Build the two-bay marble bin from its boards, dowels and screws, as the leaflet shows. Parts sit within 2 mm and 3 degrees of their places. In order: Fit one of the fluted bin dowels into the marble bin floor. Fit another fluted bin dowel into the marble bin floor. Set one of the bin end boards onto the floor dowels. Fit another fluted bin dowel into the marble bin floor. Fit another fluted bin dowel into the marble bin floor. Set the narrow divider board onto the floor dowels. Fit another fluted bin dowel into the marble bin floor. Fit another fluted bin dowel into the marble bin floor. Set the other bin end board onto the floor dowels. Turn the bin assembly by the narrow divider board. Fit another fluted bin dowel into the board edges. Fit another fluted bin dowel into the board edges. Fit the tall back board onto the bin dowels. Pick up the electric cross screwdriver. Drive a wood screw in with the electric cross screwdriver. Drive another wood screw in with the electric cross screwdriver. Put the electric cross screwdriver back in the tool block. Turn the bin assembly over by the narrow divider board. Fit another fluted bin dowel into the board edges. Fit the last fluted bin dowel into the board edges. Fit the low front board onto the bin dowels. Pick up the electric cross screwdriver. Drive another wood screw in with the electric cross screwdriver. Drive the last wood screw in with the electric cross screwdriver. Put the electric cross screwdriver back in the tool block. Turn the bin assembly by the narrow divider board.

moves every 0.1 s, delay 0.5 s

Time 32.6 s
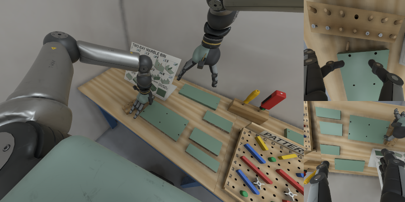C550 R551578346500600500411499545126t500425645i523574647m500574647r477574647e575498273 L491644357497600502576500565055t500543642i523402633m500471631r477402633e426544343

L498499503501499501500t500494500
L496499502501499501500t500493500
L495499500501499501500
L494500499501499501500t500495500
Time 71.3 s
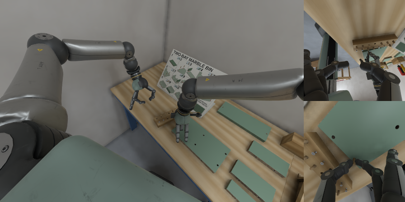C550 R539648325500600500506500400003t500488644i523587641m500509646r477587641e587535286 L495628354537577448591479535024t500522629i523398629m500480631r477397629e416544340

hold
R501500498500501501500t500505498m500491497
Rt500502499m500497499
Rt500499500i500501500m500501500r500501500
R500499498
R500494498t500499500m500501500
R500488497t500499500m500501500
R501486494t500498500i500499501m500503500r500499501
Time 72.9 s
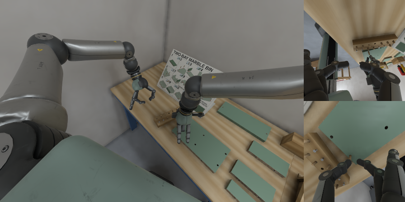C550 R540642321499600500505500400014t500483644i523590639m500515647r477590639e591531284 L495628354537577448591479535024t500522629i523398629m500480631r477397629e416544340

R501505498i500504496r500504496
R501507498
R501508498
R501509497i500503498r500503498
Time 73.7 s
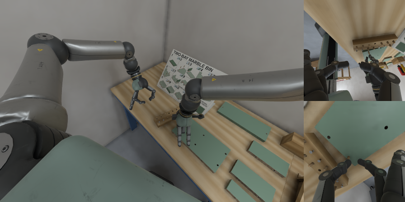C550 R540645321499600501505501400014t500484644i523598634m500516647r477598634e591533285 L495628354537577448591479535024t500522629i523398629m500480631r477397629e416544340

R501510495t500495503
Rt500494503i500503498r500503498
hold
R501508495t500491504i500503497m500502500r500503497
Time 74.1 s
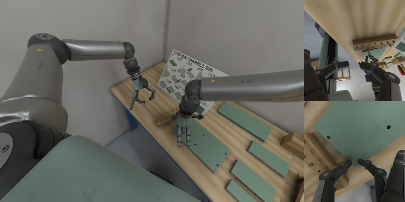C550 R540646322499600502505502400013t500485643i523600632m500516647r477600632e591534285 L495628354537577448591479535024t500522629i523398629m500480631r477397629e416544341

R501495496
R501482500498502499500t500490505
R502475521499510500500t500496502
R503475541500518500500t500502499
R503482553500524500500t500504498e474501511
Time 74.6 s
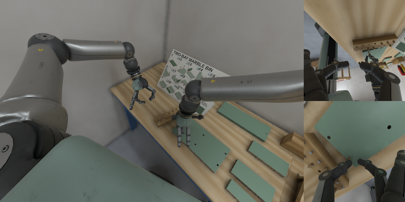C550 R540646322499600502505502400014t500485643i523601630m500516647r477601630e591534285 L495628354537577448591479535024t500522629i523398629m500480631r477397629e416544341

R503489555500526500500
R503495551500523500500
R504500543500518500500
R502507527501511500500
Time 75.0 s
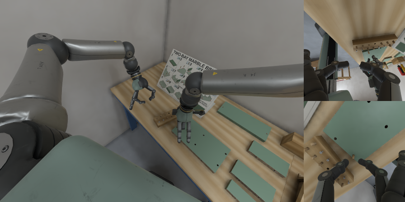C550 R541637330500600501491501400023t500477647i523602629m500517647r477602629e588531285 L495628354537577448591479534024t500522629i523398629m500480631r477397629e416544340

R501511510501505500500
R501509501
hold
hold
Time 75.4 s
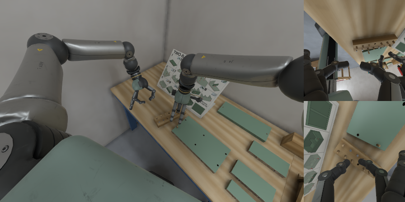C551 R542635352499600499459499409020t500480645i523603629m500517647r477602629e575535290 L495628354537577448591479535024t500522629i523398629m500480631r477397629e416544340

R501499498501500500500
hold
hold
hold
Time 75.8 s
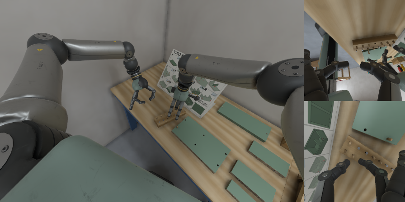C550 R542639355499600500455499411020t500480645i523602629m500517647r477602629e572539292 L495628354537577448591479535024t500522629i523398629m500480631r477397629e416544340

hold
R500499498
hold
hold
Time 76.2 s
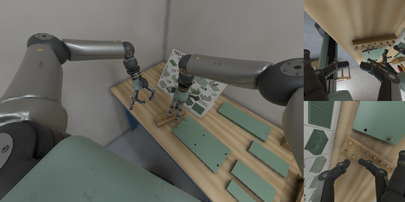C550 R543638355499600500455500411020t500480645i523602629m500517647r477602629e573539291 L495628354537577448591479535024t500522629i523398629m500480631r477397629e416544340

R501499498
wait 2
R501505498
R501510498500499500500
R501512498
R501511499500499499500
R501510498
R501509498
R501506498
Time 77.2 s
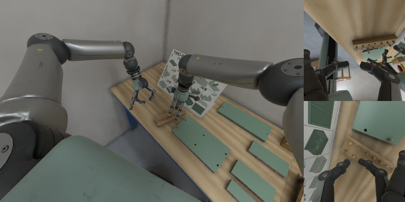C550 R543640355499600500455500411020t500480645i523603629m500517647r477603629e573540292 L495628354537577448591479535024t500522629i523398629m500480631r477397629e416544340

R501503499
hold
R500500498
hold
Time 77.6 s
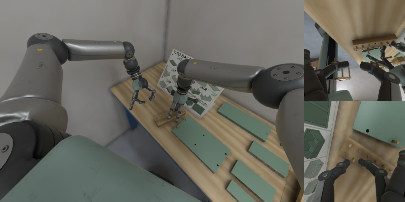C550 R543644355500600500456500410020t500480645i523603629m500517647r477603629e572542292 L495628354537577448591479535024t500522629i523398629m500480631r477397629e416544340

hold
R500499498500501500500t500502500m500498500
Rt500505500m500494500
hold
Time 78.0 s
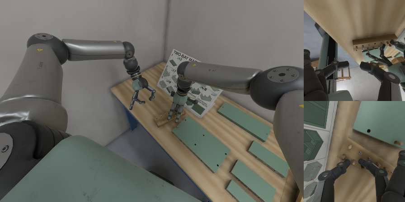C550 R543646355500600500456500410019t500481645i523603629m500517647r477603629e572544292 L495628354537577448591479535024t500522629i523398629m500480631r477397629e416544340

Rt500506500m500494500
R500499498500499500500t500506500m500494500
Rt500505500m500494500
Rt500506500m500494500
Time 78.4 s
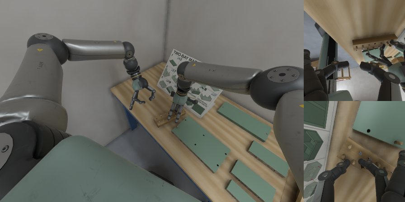C550 R543646355500600500455500410018t500481645i523603629m500517647r477603629e572544292 L495628354537577448591479535024t500522629i523398629m500480631r477397629e416544340

Rt500503499i500499501m500495498r500499501
R501500499t500506497i500495504m500491495r500495504
Rt500506496i500494505m500489494r500494505
Rt500508497i500494505m500487495r500494505
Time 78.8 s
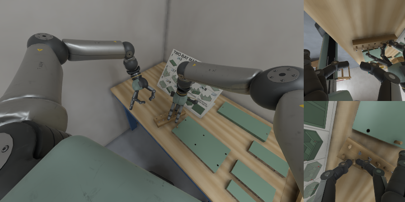C550 R543646355501600500456500410006t500487645i523603629m500510647r477603629e571544292 L495628354537577448591479535024t500522629i523398629m500480631r477397629e416544340

Rt500508497i500494505m500488495r500494505
Ri500494505r500494505
R500498498i500493505r500493505
R501492498i500493504r500493504
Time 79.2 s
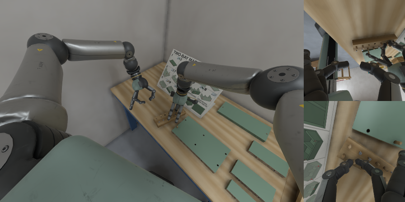C550 R543646355501600500456500410004t500488646i523602630m500509647r477602630e571544292 L495628354537577448591479535024t500522629i523398629m500480631r477397629e416544340

R501486498i500493504r500493504
R501482499t500507498i500493504m500490496r500493504
R502480497500501500500t500505498i500494503m500493497r500494503
R506480491500503501500i500499500r500499500
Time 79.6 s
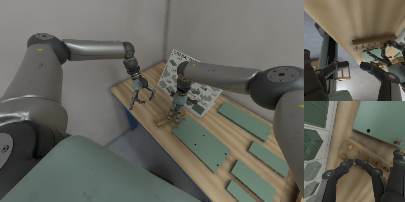C550 R543646355501600500456500410003t500489645i523594637m500509647r477594637e571544292 L495628354537577448591479535024t500522629i523398629m500480631r477397629e416544340

R513482483500506501500i500503498r500503498
R523489471500511500500t500504498i500506497r500506497
R529495463500514500500e544492483
R529503461499514500500i500504498r500504498e541496482
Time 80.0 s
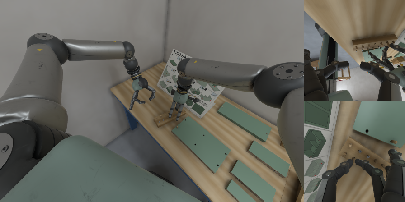C550 R543641355501600500456500410003t500488645i523585642m500509647r477585642e573539292 L495628354537577448591479535024t500522629i523398629m500480631r477397629e416544340

R524508468499512500500e534504484
R514512480500508500500e519510492
R506513492e507509498
R501509497
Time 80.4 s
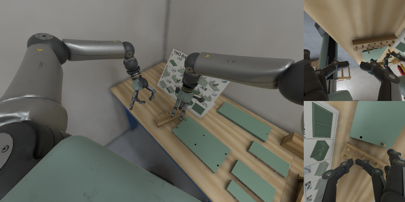C550 R548635348500600501448500415003t500488645i523586641m500509647r477586641e583535288 L495628354537577448591479535024t500522629i523398629m500480631r477397629e416544340

hold
hold
hold
R496501501
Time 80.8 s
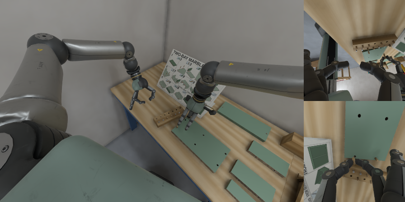C550 R558639335500600501434500425004t500488645i523590639m500509647r477590639e598537281 L495628354537577448591479535024t500522629i523398629m500480631r477397629e416544340

R492504504
R490505505
R492504504
R495502501
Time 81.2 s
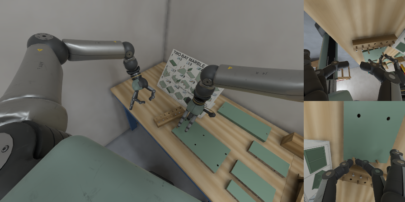C550 R558640335500600500434500425004t500488645i523590639m500509647r477590639e598537281 L495628354537577448591479535024t500522629i523398629m500480631r477397629e416544340

R499501499
hold
hold
hold
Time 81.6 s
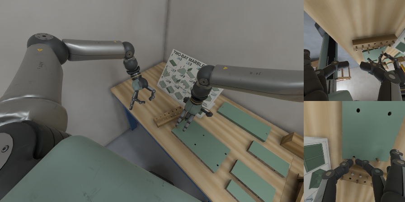C550 R555642337500600500434500425004t500488645i523590639m500509647r477590639e594539284 L495628354537577448591479535024t500522629i523398629m500480631r477397629e416544340

R500500499
R501502498
R502503497
R502504497
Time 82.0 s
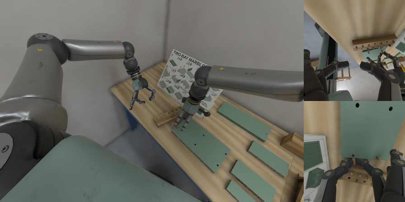C550 R554643337500600500434500425004t500488645i523590639m500509647r477590639e594539284 L495628354537577448591479535024t500522629i523398629m500480631r477397629e416544340

R501503498
R500503498
R500502498
R500502499
R501501499
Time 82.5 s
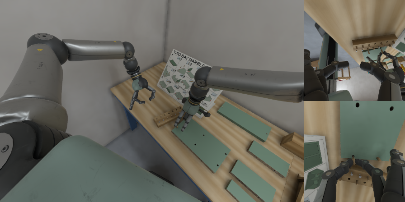C550 R554644337500600500434500425004t500488645i523590639m500509647r477590639e594540284 L495628354537577448591479535024t500522629i523398629m500480631r477397629e416544340

R501501499
R501502499
R501502499
R501501499
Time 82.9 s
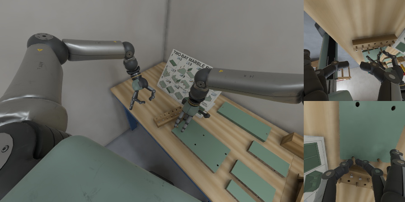C550 R554645337500600500434500425004t500488645i523590639m500509647r477590639e594541284 L495628354537577448591479535024t500522629i523398629m500480631r477397629e416544340

R501502499
R501503499
R500499499
R500497499t500506498i500499500m500492497r500499500
